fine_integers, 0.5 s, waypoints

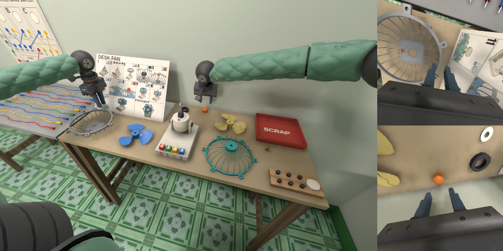R 839 206 72, 40 5 -91, -13 99 -1, 42. L 605 694 81, 0 0 -100, 99 12 0, 20. Camera 140 38 509, 71 27 -65, 36 -93 0
83925,20582,7161,-1788,27168,309,4240,60501,69428,8145,20858,23458,-37,2039

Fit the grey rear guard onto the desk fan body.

83755,20494,1792,-1130,27152,306,4240,60514,69415,8142,20856,23459,-50,2039
